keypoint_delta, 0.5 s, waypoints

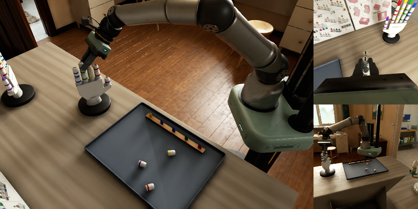R -275 527 731, -62 69 -36, -50 0 86, 18. Base. Camera 743, 0 71 70, 100 -1 0

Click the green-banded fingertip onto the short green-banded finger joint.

R498496499495503515513504485 B500501499
